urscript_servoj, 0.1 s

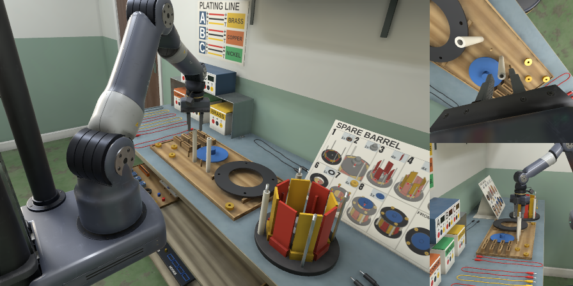R joints -32 44 75 0 60 152, 493 276 170, 0 1 -100, -86 50 0, 35. Torso joints 569. Base. Camera -73 -557 605, 56 70 -45, 79 -61 4
servoj([-0.5631, 0.7752, 1.3094, 0.0066, 1.0524, 2.6587])
rq_move(174)
set_torso([0.569])
set_base([0.000, 0.000, 0.0000])

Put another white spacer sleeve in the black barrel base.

servoj([-0.5635, 0.8012, 1.3223, 0.0068, 1.0130, 2.6588])
